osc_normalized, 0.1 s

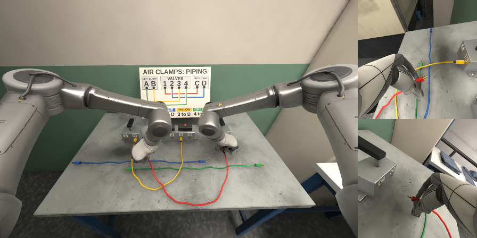R 531 -236 51, 7 0 -100, -5 -100 0, 0, tips 18 40 122, 19 62 122, 7 49 68, -11 46 60. L 485 137 88, 32 -8 -94, 49 -84 24, 0, tips 18 -39 121, 19 -62 122, 7 -48 67, -11 -46 60. Base. Camera 142 -2 579, 78 -2 -63, -2 -100 0

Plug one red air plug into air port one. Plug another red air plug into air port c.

[0.007, -0.002, -0.014, 0.001, 0.005, 0.007, 1.00, 0.000, 0.000, 0.000, 0.000, 0.000, 0.000, 0.000, 0.000, 0.000, 0.000, 0.000, 0.000, 0.001, -0.006, 0.000, 0.000, -0.005, -0.003, 1.00, 0.000, 0.000, 0.000, 0.000, 0.000, 0.000, 0.000, 0.000, 0.000, 0.000, 0.000, 0.000, 0.000, 0.000, 0.000]
